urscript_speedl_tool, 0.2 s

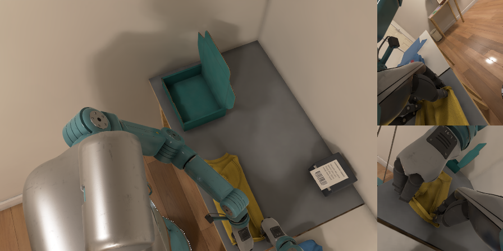R 266 1234 177, -2 100 5, -27 -5 96, 0, tips 14 38 125, 21 49 125, 6 50 126. L 172 1233 143, -2 100 3, -48 -4 88, 0, tips 15 -38 125, 20 -51 126, 4 -48 125. Base. Camera 1254, 0 90 43, 100 0 0

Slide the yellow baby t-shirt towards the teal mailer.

speedl(in_tool([-0.010, -0.016, -0.045, 0.12, -0.01, 0.00]), a=5) # right
rq_move(255) # right
set_thumb([0.000, 0.000, 0.000]) # right
set_index([0.000, 0.000, 0.000]) # right
set_middle([0.000, 0.000, 0.000]) # right
speedl(in_tool([-0.001, -0.018, -0.048, 0.07, 0.00, 0.00]), a=5) # left
rq_move(254) # left
set_thumb([0.000, 0.000, 0.000]) # left
set_index([0.000, 0.000, 0.000]) # left
set_middle([0.000, 0.000, 0.000]) # left
set_base([0.000, 0.000, 0.00])
